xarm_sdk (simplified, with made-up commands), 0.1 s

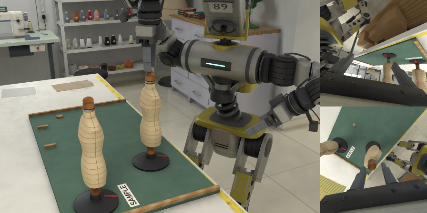R 414 -66 332, 0 0 -100, -94 -34 0, 42. L 265 222 158, 1 -74 -67, 100 1 1, 105. Base. Camera 1236 532 613, -77 -52 -38, -56 83 0
right.set_servo_cartesian([413.7, -66.0, 332.5, -180.0, -0.1, -70.0])
right.set_gripper_position(322)
left.set_servo_cartesian([264.8, 221.6, 158.3, 179.5, 48.0, 90.0])
left.set_gripper_position(812)
base.move(0.0, 0.0, 0.0)

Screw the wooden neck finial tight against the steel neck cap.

right.set_servo_cartesian([391.5, -85.8, 352.8, -180.0, -0.1, -70.0])
left.set_servo_cartesian([264.7, 221.5, 158.3, 179.6, 48.0, 90.0])
